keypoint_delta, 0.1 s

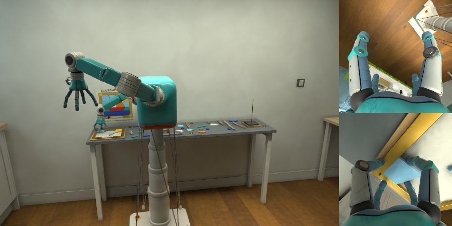R -650 711 2085, -14 98 14, 6 15 -99, 65, tips 0 -39 123, 40 0 123, 0 40 123, -40 0 123. L -435 254 1126, 0 100 0, -13 0 99, 126, tips 0 73 123, 73 0 123, 0 -73 123, -73 0 123. Base. Camera 738, -1 26 97, 100 2 0

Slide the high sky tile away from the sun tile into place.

R501499500500500495500499504t500500500i499500500m500500500 L500500500 B500500500
